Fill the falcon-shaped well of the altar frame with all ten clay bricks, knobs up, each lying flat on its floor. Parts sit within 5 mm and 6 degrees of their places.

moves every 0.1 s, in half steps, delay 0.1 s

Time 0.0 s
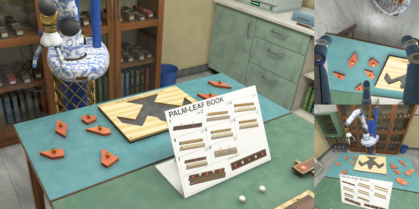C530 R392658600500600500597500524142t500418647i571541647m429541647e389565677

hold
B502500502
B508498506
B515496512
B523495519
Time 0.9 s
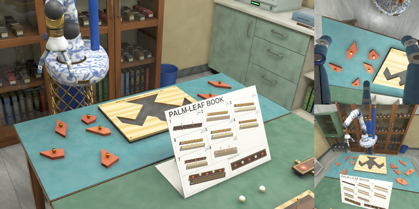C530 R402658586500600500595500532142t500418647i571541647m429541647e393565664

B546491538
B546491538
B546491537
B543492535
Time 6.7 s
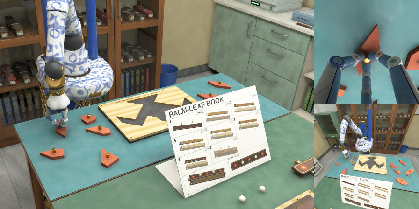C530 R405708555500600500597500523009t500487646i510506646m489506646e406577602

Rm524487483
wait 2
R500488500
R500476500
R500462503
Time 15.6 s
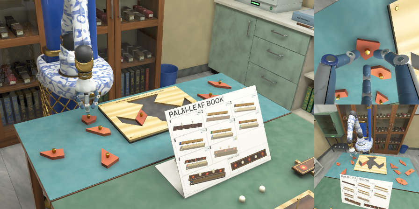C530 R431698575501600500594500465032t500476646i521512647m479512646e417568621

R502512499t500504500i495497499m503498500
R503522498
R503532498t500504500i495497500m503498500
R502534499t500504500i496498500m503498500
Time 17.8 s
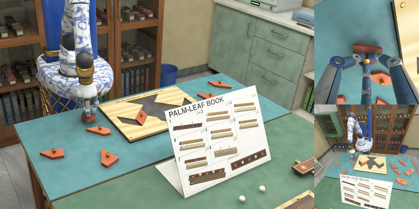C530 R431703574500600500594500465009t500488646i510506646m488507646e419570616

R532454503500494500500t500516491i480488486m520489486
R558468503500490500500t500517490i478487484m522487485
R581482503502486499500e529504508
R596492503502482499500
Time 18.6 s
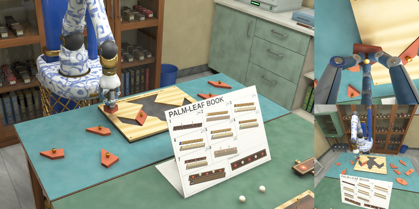C530 R459693576501600500598499482008t500488646i510506646m489507645e427570622

R608498505499480496500
R608498505499480496500
R609500504499480496500
R609500504501480494500
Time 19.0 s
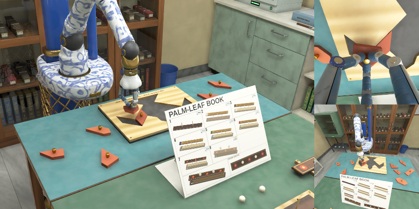C530 R485693577503600501600497498008t500488646i510505646m489507645e439577619

R608500505501480494500
R605504505499480496500
R598510505499480496500
R578518503499486496500
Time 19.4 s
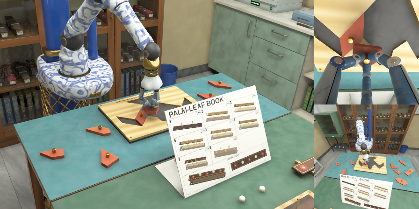C530 R504694578505600502599495510008t500488646i510505646m489507645e447583616

R557522501500490497500
R531524501499494498500
R513522500i477488484
R502516499
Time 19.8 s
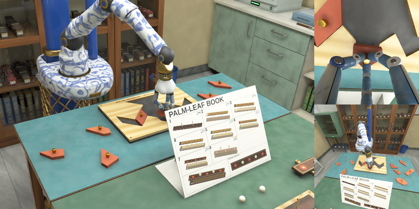C530 R517698579505600503598494519008t500488646i510505646m489507645e455591614

R499510498
R500506500
hold
hold
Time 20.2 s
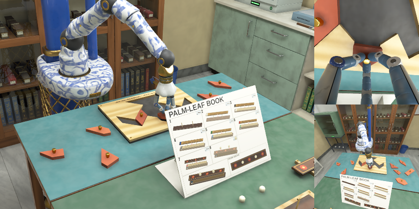C530 R518701579506600502598494519008t500488646i510506646m489507645e456592613

hold
R497500500
R498504501503500500500
R500506500504502502500
R502506499
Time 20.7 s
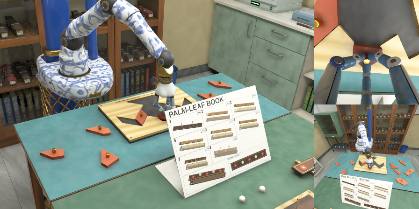C530 R517702579506600504598494519008t500488646i510506646m489507645e456592613

R500504500
R498502501
R497502500
R499502498
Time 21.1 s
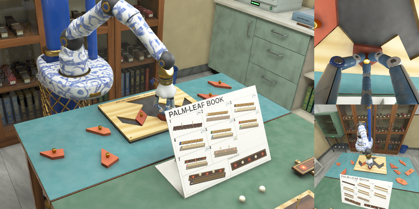C530 R517703579505600504598494518008t500488646i510506646m489507645e457593613

R499504498
hold
R500504500498500501500
R503506500496500505500
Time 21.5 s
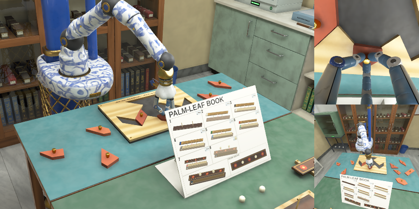C530 R517704579505600504598494518008t500488646i510506646m489507645e457593612

R504508499496500508500
R504508499498500507500
R501506502499500506500
R501502502
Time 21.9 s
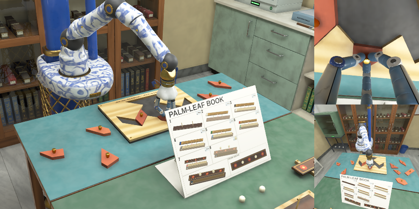C530 R518705578501600502598499518008t500488646i510506646m489507645e459596613

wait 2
Rt500513493i482491489m517491490
Rt500505498i494497497m506497497
Rt500499500i501500500m499500500
Rt500499500i501500500m499500500
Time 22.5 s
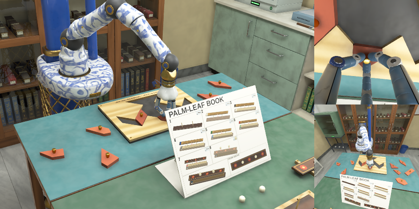C530 R518706579500600502598500518010t500487646i511506646m488507646e460596613

Rt500498500i501501500m499501500
Rt500498499i501501499m499501499
Rt500494500i506504500m495503500
Rt500491500i509505500m491505500
Rm493504501
hold
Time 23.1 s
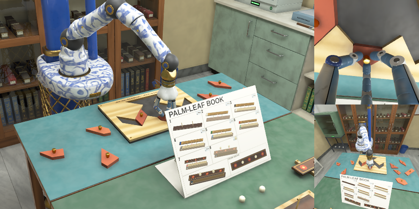C530 R518706579500600502598500518022t500481646i516509646m483510646e460596613

hold
R500496500
R500490500t500499500
R500478500
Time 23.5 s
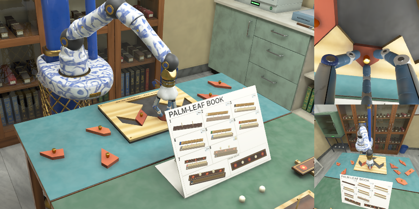C530 R518705579500600502598500518032t500477646i521512646m479512646e460596613

R499470498
R495464494500502500500
R486462485500506500500
R474470467500514500500e486484501
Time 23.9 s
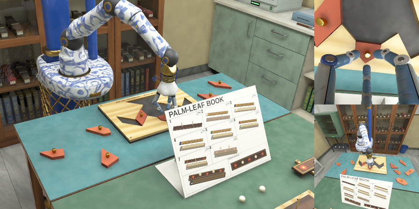C530 R517698577500600502599500516033t500476646i521512646m479512646e457593614

R459480448500520500500
R446490433498526501500
R437496422498530501500
R435498419500534500500
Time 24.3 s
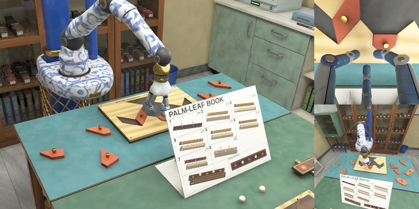C530 R506695564500600501600500498033t500476646i521512646m479512646e453591611

R436500418500534500500
R435500416498534501500
R436500418498532501500
R435500419500532500500
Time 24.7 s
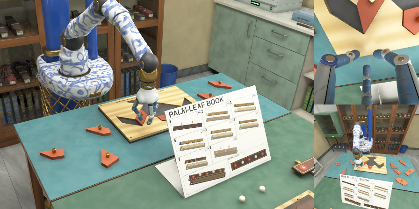C530 R493695547500600501597500475033t500476646i521512646m479512646e449593603

R433500418500534500500
R433500418498534501500
R436500418498534501500
R436498418497532500500
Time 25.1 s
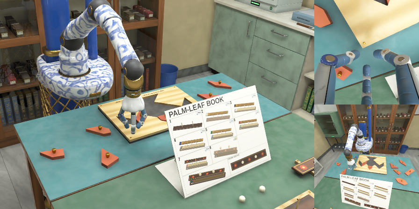C530 R481695532500600501589501455033t500476646i521512646m479512646e445596597

R433500418499532498500
R436502418499532498500
R440506423498532501500
R451510437498526501500
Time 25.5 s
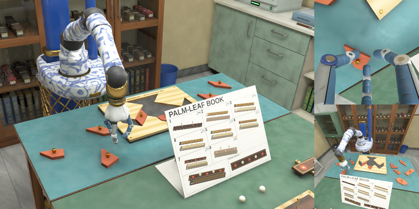C530 R468695515500600501576500435033t500476646i521512646m479512646e440603588

R464512454497518500500
R479510473497510500500
R490506487
R496504495500502500500
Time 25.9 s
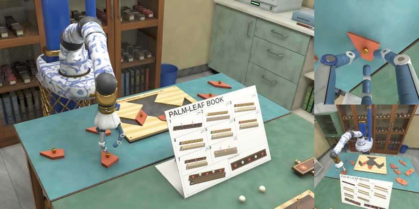C530 R461698507500600500568500427033t500476646i521512646m479512646e437610582

R499500498
hold
hold
hold
R500512503t500502500i498499500m502499500
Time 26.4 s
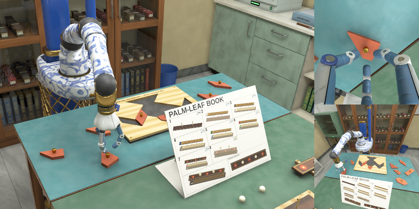C530 R461698506500600500568500426033t500476646i521512646m479512646e437611581

R498524504t500504500i496498500m504497500
R498534504
R498536501t500504500i496498500m504497500
R498532501t500504500i496498500m504498500
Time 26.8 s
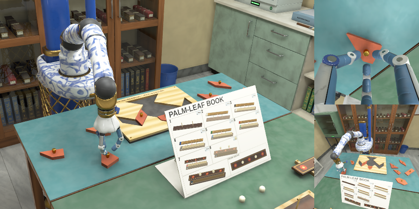C530 R460703507500600500568500426025t500479646i518510646m482510647e437613580

R498524501i496498500m504498500
R501514502t500504500i496498500m504498500
R501508502t500504500i496498500m504498500
Ri496497500m504498500
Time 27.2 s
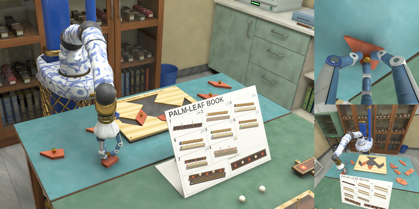C530 R460708507500600500568500426017t500483646i514508647m486508647e437614580

Rt500504501i496497500m502499500
R500500500t500504501i496497500m500500499
Rt500500499i498499499m503498499
Rt500507496i489494494m512493494
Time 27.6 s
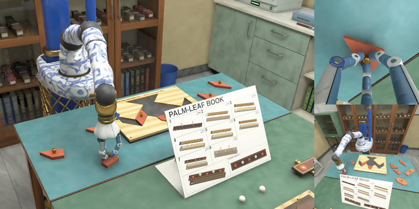C530 R460708507500600500568500426012t500487647i512507647m487508647e437614580

Rt500514491i481489486m521488487
Rt500513492i482490488m519489488
Rt500513493i483491489m517490489
R500496500m518490489
R500488500i482490488
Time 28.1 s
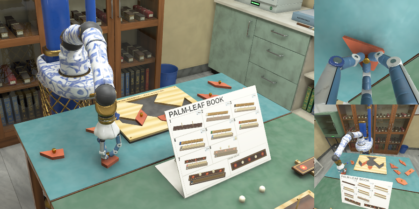C530 R460708507500600500568500426009t500487646i510506646m489506646e437614580

R500476500t500514493m518489488
R498460501m519489488
R500448503t500514492i481490487
R502446516500494500500t500516491i479488485m521488485
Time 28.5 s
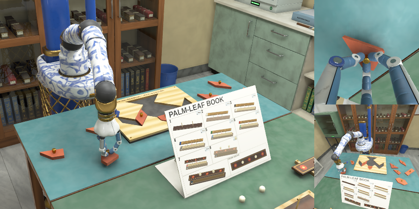C530 R460704507500600500568500426009t500487646i510506646m489506646e437612581

R507452532500488500500t500518490i477487484m523487484
R514466560498482501500
R519480584498474501500e513428559
R525492600498468501500t500517490
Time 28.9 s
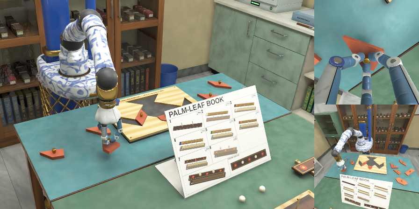C530 R462694516500600499574499433008t500487646i510506646m489506646e438598590

R524498606501466502500
R524498608501466502500
R526498609501466502500
R526498609500466503500
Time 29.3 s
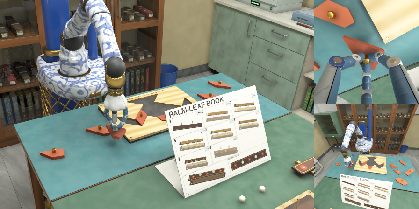C530 R467694535500600498587499450008t500488646i510506646m489506646e438588600

R526500609500464503500
R524500608500464503500
R524500608501466502500
R525500607501466502500
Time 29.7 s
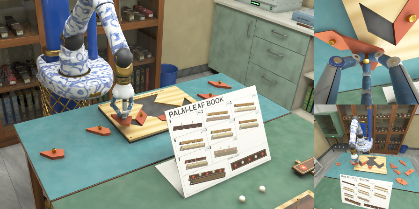C530 R473694560499600496597500477008t500488646i510506646m489506646e437577615

R525498607500466503500
R525498607500466503500
R525500607501466502500
R525500607501464502500
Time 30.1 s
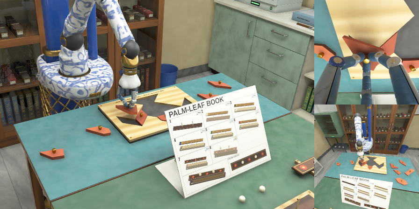C530 R478694583499600495600501502008t500488646i510506646m489506646e435572626

R525500607500466503500
R523504604500466503500
R522512597500468503500
R517518578501474502500
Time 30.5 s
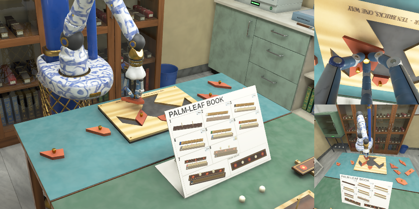C530 R483694602499600494597503523008t500488646i510506646m489506646e435570632

R513522556501482502500
R508522529
R503522513
R501516504
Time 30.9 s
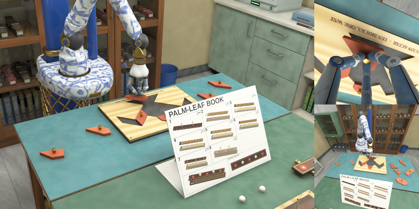C530 R486699615498600494593504536008t500488646i510506646m489506646e439572635

R500510500
R500506500500498500500
hold
hold
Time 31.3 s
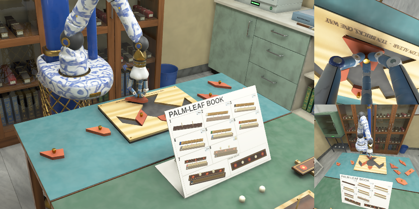C530 R486701615498600494593504537008t500488646i510506646m489506646e441572635

hold
hold
R502498499500500497500
R502500499
R502502499499500498500
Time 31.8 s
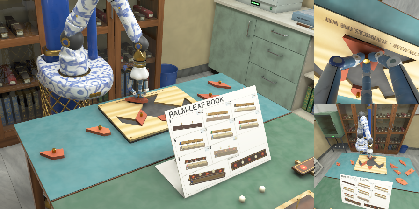C530 R486701615500600494593502537008t500488646i510506646m489506646e440572635

R500504500
hold
R498502501
R498504501
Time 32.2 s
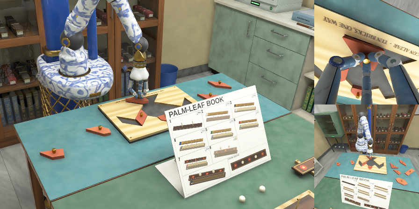C530 R486702615500600494593503537008t500488646i510506646m489506646e441572635

R500504503
R498502501
R500504500502500499500
R500506497506500498500
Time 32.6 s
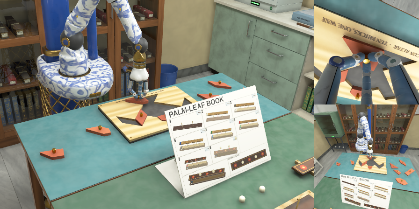C530 R486703615500600494593503537008t500488646i510506646m489506646e442573635

R499508496509500498500
R498508494509500498500
R499506498506500498500
hold
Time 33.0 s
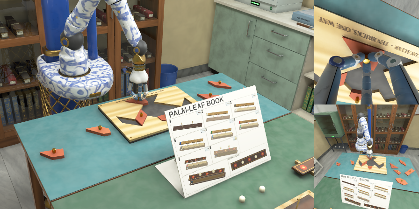C530 R486705614501600499593499537008t500488646i510506646m489506646e442574630

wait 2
R500500500t500513493i483490489m517489489
Rt500505498i494496497m506496497
Rt500499500i501500500m499500500
Rt500499500i501501500m499501500
Rt500498500i501501500m499501500
Rt500498499i501501499m499501499
Rt500494500i506504500m495503500
